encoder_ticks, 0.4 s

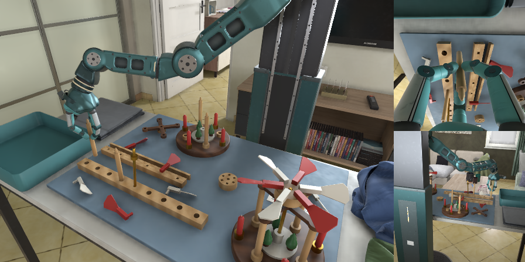R joints 58 45 52 21 -64 148, 421 -481 122, 0 3 -100, -87 49 1, 8, tips 0 -11 152, 11 7 152, -11 6 152. Torso joints 716. Base. Camera 860 179 566, -74 -43 -52, -51 86 1
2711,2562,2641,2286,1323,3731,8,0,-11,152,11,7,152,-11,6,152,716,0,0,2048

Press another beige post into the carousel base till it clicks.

2755,2392,3016,2297,1107,3755,0,0,5,143,-9,-5,138,10,-6,138,716,0,0,2048
